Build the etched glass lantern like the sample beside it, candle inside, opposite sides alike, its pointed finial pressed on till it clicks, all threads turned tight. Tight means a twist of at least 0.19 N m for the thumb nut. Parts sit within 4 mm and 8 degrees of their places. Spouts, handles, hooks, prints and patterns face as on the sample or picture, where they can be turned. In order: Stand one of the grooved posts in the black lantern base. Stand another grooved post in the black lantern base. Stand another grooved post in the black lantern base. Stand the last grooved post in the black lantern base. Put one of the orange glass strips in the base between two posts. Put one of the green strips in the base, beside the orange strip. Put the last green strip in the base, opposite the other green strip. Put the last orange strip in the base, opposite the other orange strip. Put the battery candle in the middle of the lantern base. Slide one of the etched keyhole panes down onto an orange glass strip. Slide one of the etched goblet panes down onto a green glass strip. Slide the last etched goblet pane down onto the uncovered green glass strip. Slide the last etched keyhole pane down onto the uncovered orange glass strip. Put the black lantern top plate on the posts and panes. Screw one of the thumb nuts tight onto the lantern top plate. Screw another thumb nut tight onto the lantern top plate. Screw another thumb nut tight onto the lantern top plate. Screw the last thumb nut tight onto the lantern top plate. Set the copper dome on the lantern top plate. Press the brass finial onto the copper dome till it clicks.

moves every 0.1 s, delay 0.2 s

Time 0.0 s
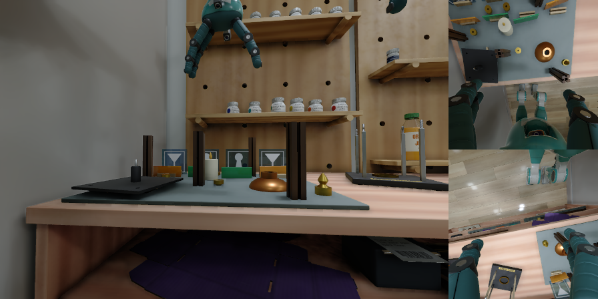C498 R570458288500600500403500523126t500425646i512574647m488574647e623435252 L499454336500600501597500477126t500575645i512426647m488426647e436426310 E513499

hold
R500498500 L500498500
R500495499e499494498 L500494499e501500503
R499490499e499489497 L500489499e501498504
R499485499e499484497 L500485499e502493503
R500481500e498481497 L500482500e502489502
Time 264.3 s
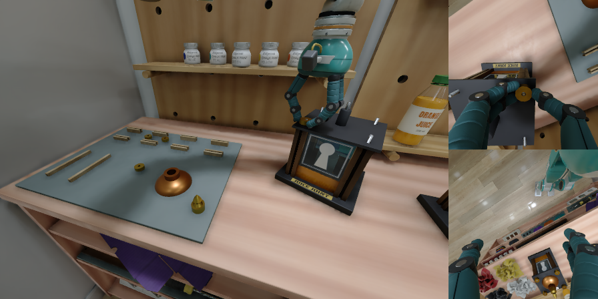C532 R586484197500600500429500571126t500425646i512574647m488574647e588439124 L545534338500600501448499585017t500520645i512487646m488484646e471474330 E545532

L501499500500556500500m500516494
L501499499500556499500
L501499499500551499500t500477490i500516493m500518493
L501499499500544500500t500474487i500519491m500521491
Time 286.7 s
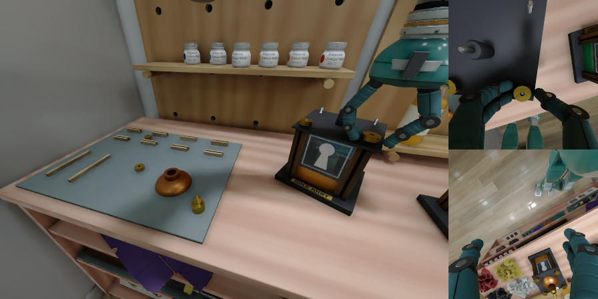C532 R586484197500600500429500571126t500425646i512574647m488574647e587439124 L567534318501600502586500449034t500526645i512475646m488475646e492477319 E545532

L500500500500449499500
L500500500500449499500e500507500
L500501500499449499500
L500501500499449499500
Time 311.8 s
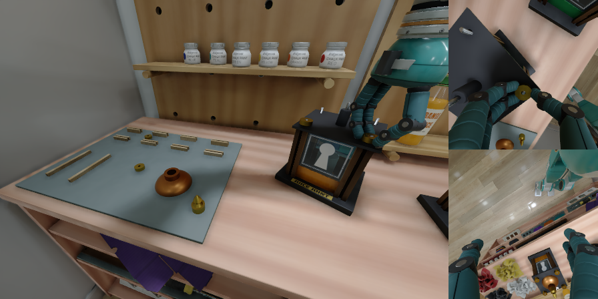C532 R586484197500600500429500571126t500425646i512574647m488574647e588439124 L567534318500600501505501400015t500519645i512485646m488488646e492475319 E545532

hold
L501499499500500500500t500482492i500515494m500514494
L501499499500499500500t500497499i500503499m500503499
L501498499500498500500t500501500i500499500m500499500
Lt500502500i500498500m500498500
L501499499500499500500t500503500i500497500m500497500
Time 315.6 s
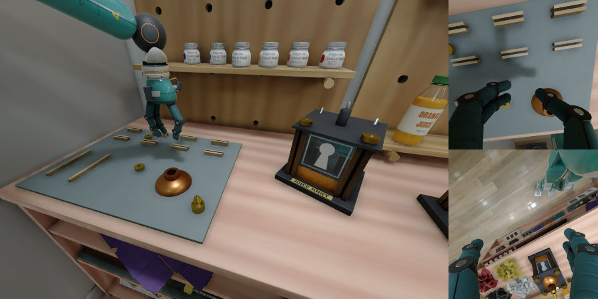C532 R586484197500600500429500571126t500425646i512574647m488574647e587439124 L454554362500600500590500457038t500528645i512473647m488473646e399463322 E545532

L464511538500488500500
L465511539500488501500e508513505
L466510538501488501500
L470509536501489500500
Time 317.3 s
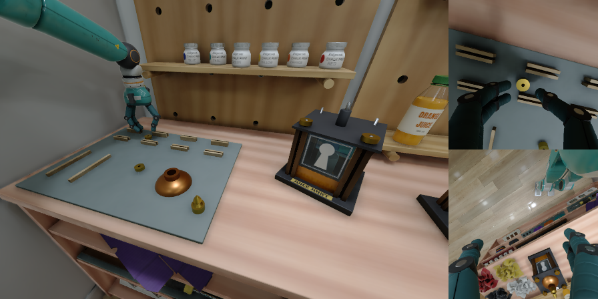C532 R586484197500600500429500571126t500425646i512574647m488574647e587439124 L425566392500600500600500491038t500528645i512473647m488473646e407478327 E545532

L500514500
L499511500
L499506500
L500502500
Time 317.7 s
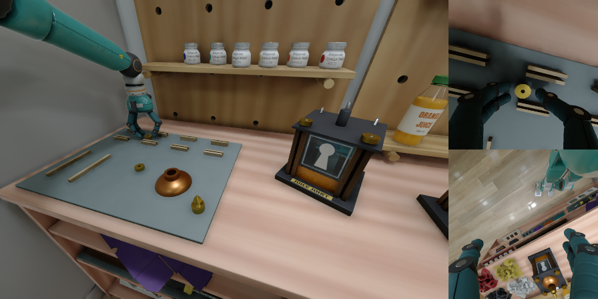C532 R586484197500600500429500571126t500425646i512574647m488574647e587439124 L425572393500600500600500491038t500528645i512473647m488473646e409482327 E545532

hold
Lt500495500i500505500m500504500
hold
Lt500495500i500505500m500504500
L500500500t500495500i500505500m500504500
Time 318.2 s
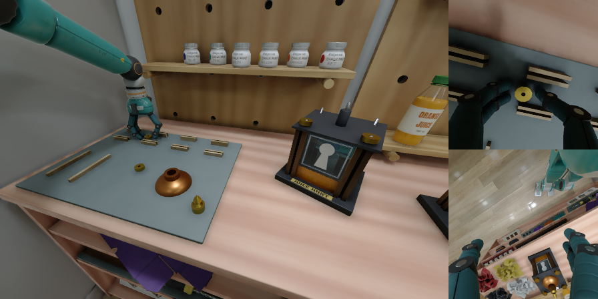C532 R586484197500600500429500571126t500425646i512574647m488574647e587439124 L425573393500600500600500491034t500526645i512475647m488474646e409482327 E545532

Lt500495500i500505500m500504500
Lt500496500i500505500m500504500
Lt500495500i500505500m500504500
Lt500498500i500505500m500504500
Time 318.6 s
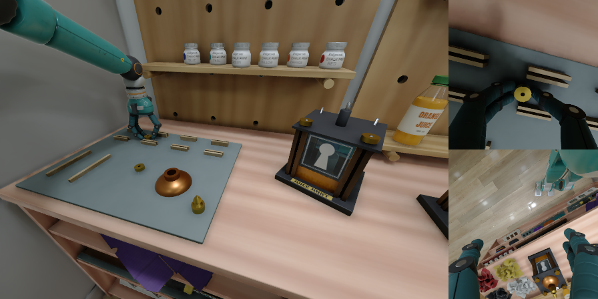C532 R586484197500600500429500571126t500425646i512574647m488574647e587439124 L425573393500600500600500491023t500520645i512481647m488479646e409482327 E545532

Lt500499500i500501500m500499500
Lt500494498i500504498m500504499
Lt500487495i500509496m500508497
Lt500483493i500512495m500512496
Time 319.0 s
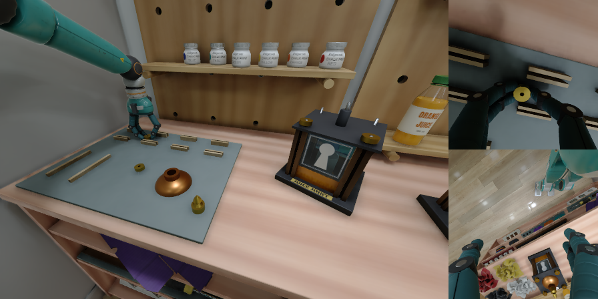C532 R586484197500600500429500571126t500425646i512574647m488574647e587439124 L425573393500600500600500491020t500519646i512483647m488480647e409482327 E545532

hold
Li500512496m500512496
hold
hold
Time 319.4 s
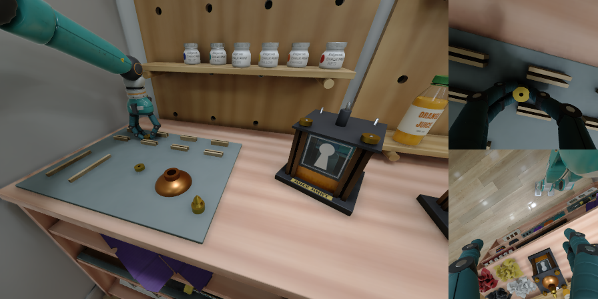C532 R586484197500600500429500571126t500425646i512574647m488574647e587439124 L425573393500600500600500491016t500516645i512484646m488481646e409482327 E545532

L500496500
L500491499
L498484493
L496480486
L494478482
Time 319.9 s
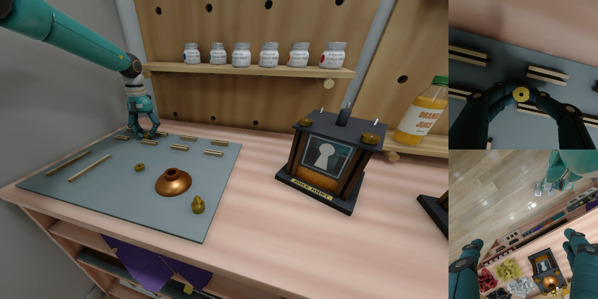C532 R586484197500600499429500571126t500425646i512574647m488574647e587439124 L424569391500600500600500491016t500516645i512484646m488482646e407479326 E545532

L495481481
L496486484
L497491490
hold
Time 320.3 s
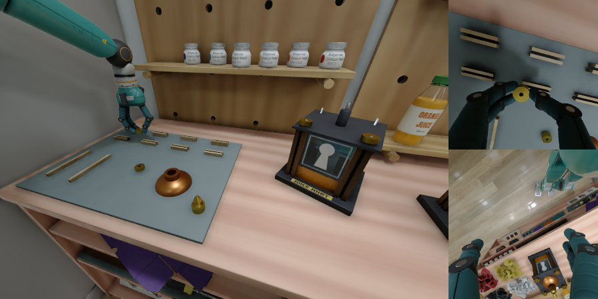C532 R586484197500600500429500571126t500425646i512574647m488574647e587439124 L422561384499600500600501491016t500516645i512484646m488482646e399468322 E545532

L500499499
hold
hold
hold
B502497500
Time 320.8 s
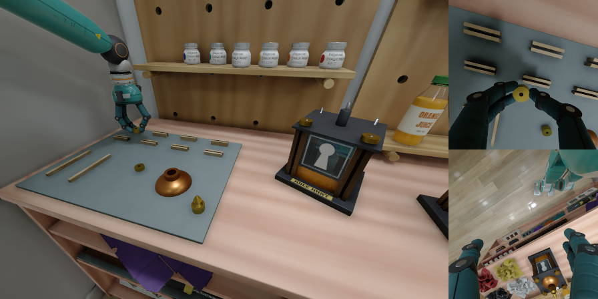C532 R586484197500600500429500571126t500425646i512574647m488574647e587439124 L422560383500600500600500491016t500516645i512484646m488481646e398467322 E545532

B505491500
B508485500
B512479500
B515474500
B517470500
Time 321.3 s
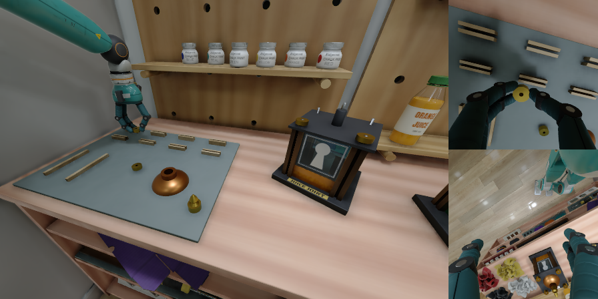C532 R589484195500600499431500572126t500425646i512574647m488574647e591438122 L428560384500600500599500489016t500516645i512484646m488481646e404466322 E545532

B518467500
B519465500
B520464499
B520465499
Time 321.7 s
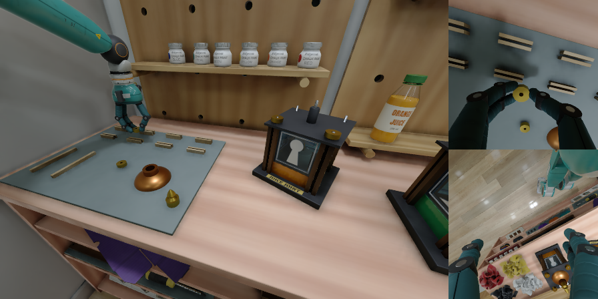C532 R590482196500600499430500571126t500425646i512574647m488574647e593437123 L427559383500600500600500490016t500516645i512484646m488482646e405465321 E545532

B519466500
B517469500
B515473500
B512478500
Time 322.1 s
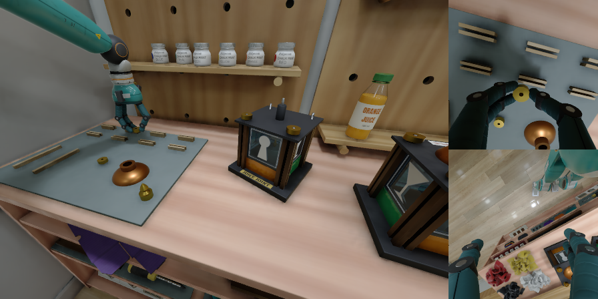C532 R589484195500600500431500572126t500425646i512574647m488574647e590438121 L428560384500600500599500489016t500516645i512484646m488481646e404466323 E545532

B509483500
B506489500
hold
hold
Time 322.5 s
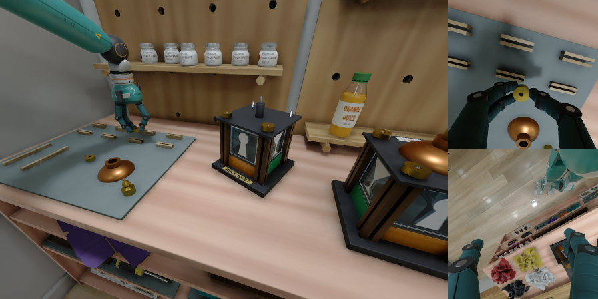C532 R591486200500600500430500571126t500425646i512574647m488574647e592440128 L428562388499600500600501490016t500516645i512484646m488482646e403468327 E545532

hold
L503498500500496500500 B500500500
L510495499500491500500
L519491498500482500500
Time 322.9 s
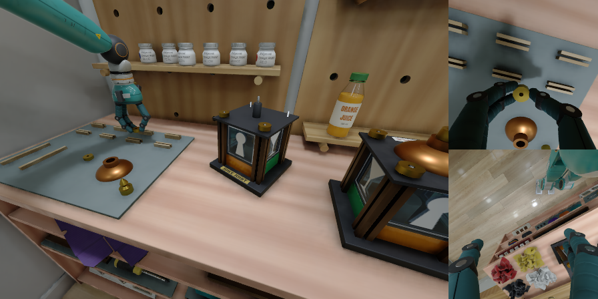C532 R586485199500600500430500571126t500425646i512574647m488574647e587440126 L423561386500600500600500491016t500516645i512484646m488481646e399467325 E545532

L526489497500474500500
L532486496500467500500
L536484495499462500500
L538483495499460500500
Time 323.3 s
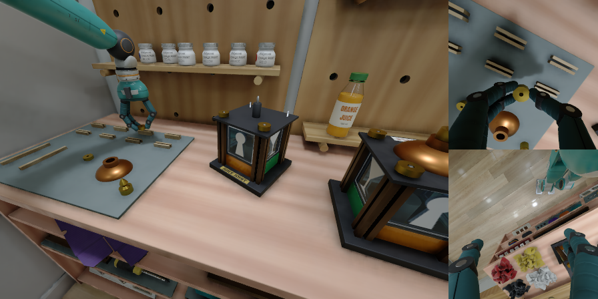C532 R586485199500600499430500571126t500425646i512574647m488574647e587440126 L432557385500600500598500521016t500516645i512484646m488481646e400466326 E545532

L539484496500460500500
L539484496500460500500
L539484496499460500500
L539484495499460500500
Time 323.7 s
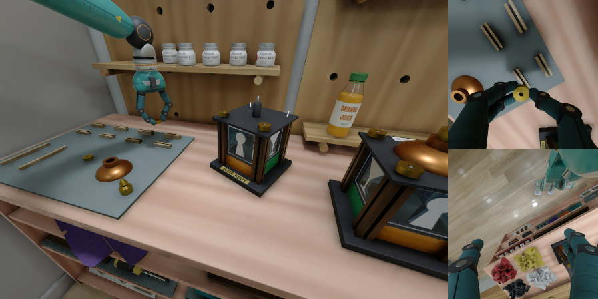C532 R586485199500600499430500571126t500425646i512574647m488574647e587440126 L448550383500600500570500571016t500516645i512484646m488481646e405466328 E545532

L538484495500460501500
L538483496500460501500
L538483496500459500500t500486494m500513495
L538484496500459500500
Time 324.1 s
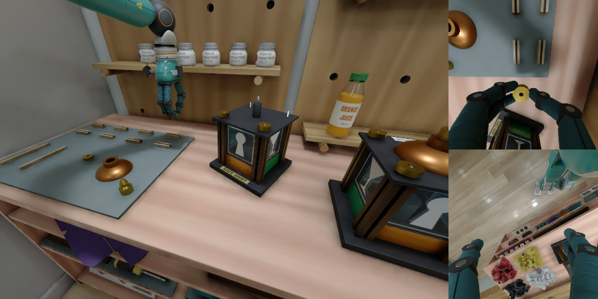C532 R586485199500600499430500571126t500425646i512574647m488574647e587440126 L463544381500600500526500597016t500516645i512484646m488482646e410467331 E545532

L538484495499460500500
L538484495500460500500
L539483495500460500500e527498507
L538483496500460500500
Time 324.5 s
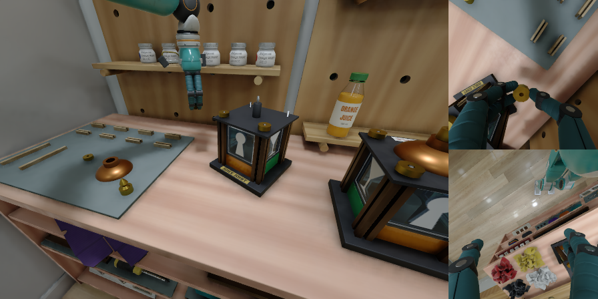C532 R586485199500600499430500571126t500425646i512574647m488574647e587440126 L479537379501600500467501595016t500516645i512484646m488482646e420469334 E545532

L538483496500460500500
L538485495500460500500
L538484495500460500500
L538484496500460500500
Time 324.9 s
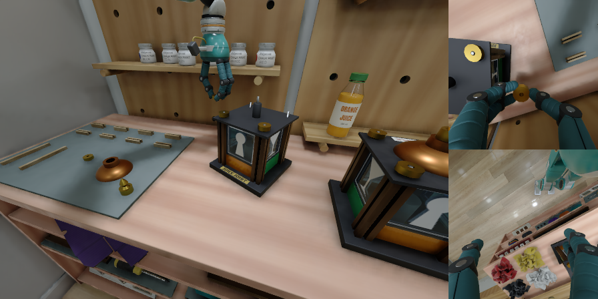C532 R586485199500600499430500571126t500425646i512574647m488574647e587440126 L498529377501600500416501554016t500516645i512484646m488482646e435468337 E545532

L536486496500462501500
L530492496500468501500
L523499497500476500500
L515507499500484499500
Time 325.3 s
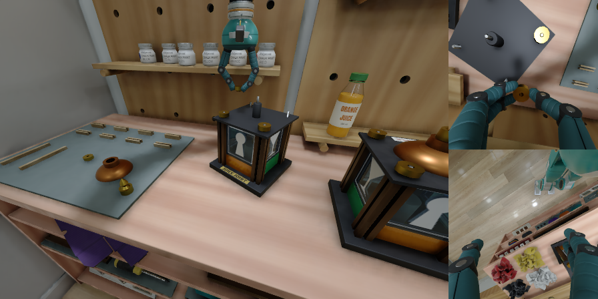C532 R586485198500600499430500571126t500425646i512574647m488574647e587440126 L513523375500600501400500501016t500516645i512484646m488482646e449468338 E545532

L508513499501490499500
L503514499
L501512500500499500500
L501507500
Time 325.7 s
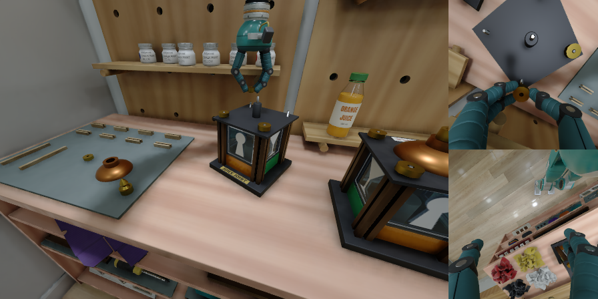C532 R586485199500600499430500571126t500425646i512574647m488574647e587440126 L519526374501600501402501479016t500516645i512484646m488482646e453470337 E545532

hold
L500500500
hold
hold
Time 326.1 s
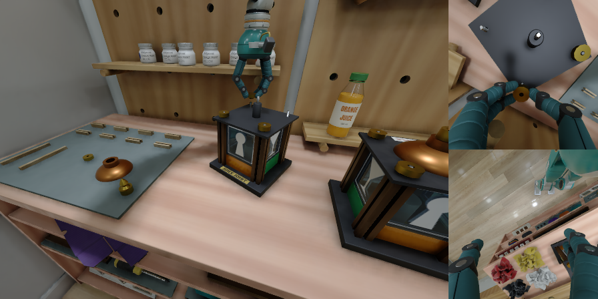C532 R586485198500600500430500571126t500425646i512574647m488574647e587440126 L519529374501600501402501479016t500516645i512484646m488482646e454471337 E545532

L499502500
L499504499501500499500
L499506499
L499506500
L500507500
L500507500
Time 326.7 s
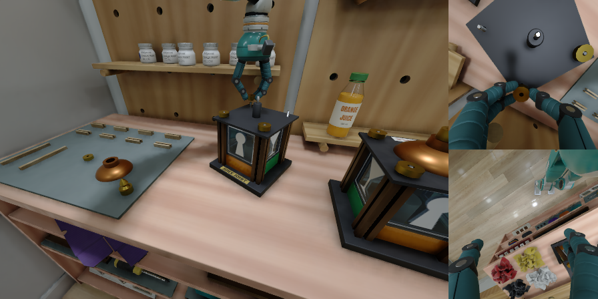C532 R586485198500600500430500571126t500425646i512574647m488574647e587440126 L519531374502600502402502479016t500516645i512484646m488482646e452472337 E545532

L500507500
L500506500
hold
hold
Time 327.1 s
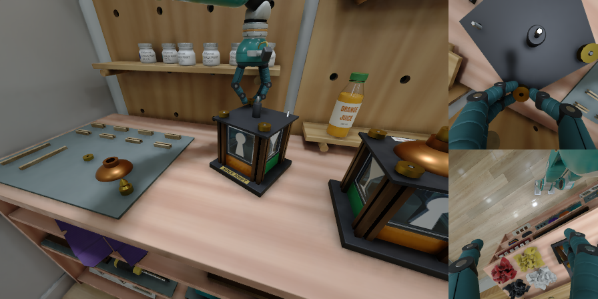C532 R586485199500600500430500571126t500425646i512574647m488574647e587440126 L519533374502600502402502479016t500516645i512484646m488482646e452473337 E545532

hold
L499500500500512500500
L499500501500526500500
L499500501500536500500
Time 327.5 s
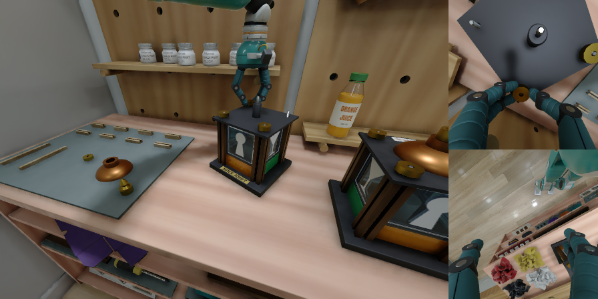C532 R586485199500600500430500571126t500425646i512574647m488574647e587440126 L519534374502600502401502485016t500516645i512484646m488482646e452473337 E545532

L500500501500543500500
L500501501500546500500
L500500501501546500500
L500500501501547500500
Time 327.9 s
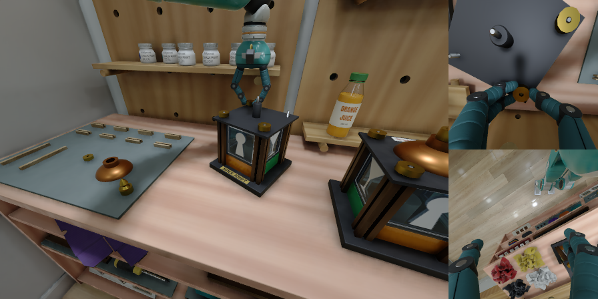C532 R586485199500600500430500571126t500425646i512574647m488574647e587440126 L519534374502600501410502543016t500516645i512484646m488482646e453473337 E545532

L501501501500546500500t500489496i500509497m500510497
L501501501500540500500t500496499i500503499m500503499
L501500500500532500500t500501500i500499500m500499500
L500501500500519500500t500502500i500498500m500498500
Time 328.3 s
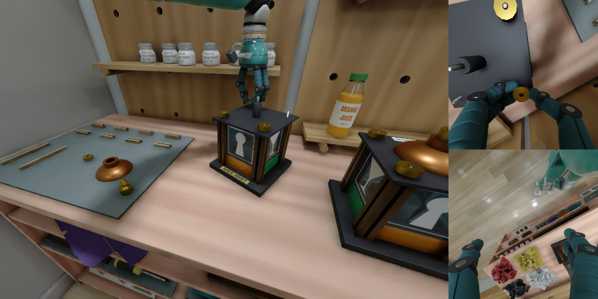C532 R586485198500600500430500571126t500425646i512574647m488574647e587440126 L519534375502600500454501589017t500517645i512484646m488482646e453473337 E545532

L500501500t500503500i500497500m500497500
Lt500504500i500496500m500496500
Lt500507500i500493500m500493500
Lm500495500
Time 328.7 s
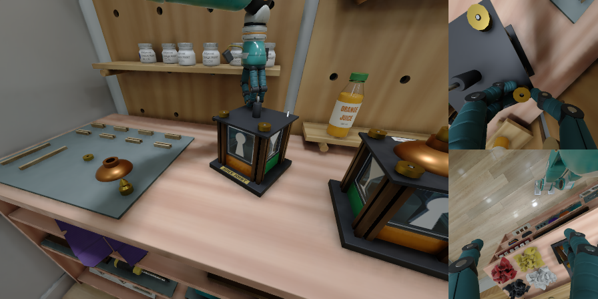C532 R586485199500600499430500571126t500425646i512574647m488574647e587440126 L519535375502600499470501595024t500521645i512480646m488478646e454474337 E545532

Lm500499500
L501499500
hold
hold
